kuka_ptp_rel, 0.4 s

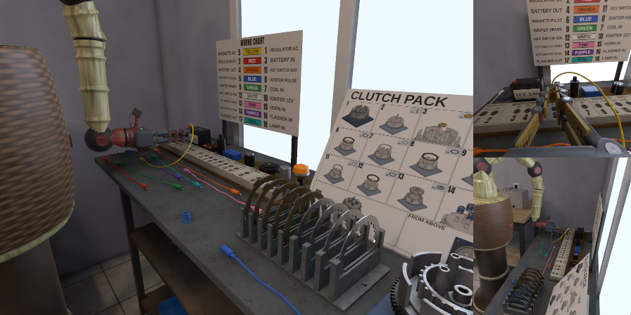R joints -38 55 65 65 -138 88 4, 589 204 89, 99 -7 -12, -7 -100 0, 11. Torso joints 427. Camera 104 -704 330, 59 74 -31, 77 -63 -3

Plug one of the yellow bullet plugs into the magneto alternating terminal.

PTP_REL {A1 1.01, A2 1.91, A3 -0.38, A4 -1.47, A5 -1.01, A6 0.11, A7 -0.03}
GRIP(0.0)
